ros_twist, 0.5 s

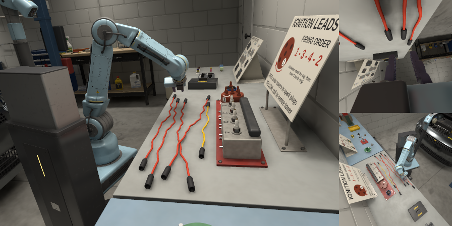R 414 -263 90, 62 25 -75, -38 93 0, 30. Base. Camera -602 -761 409, 81 46 -37, 46 -88 -9

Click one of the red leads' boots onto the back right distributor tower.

twist: {linear: {x: 0.008, y: 0.003, z: -0.024}, angular: {x: 0.03, y: -0.01, z: -0.07}}
gripper: {position: 0.030}
cmd_vel: {linear: {x: 0.000, y: 0.000}, angular: {z: 0.000}}
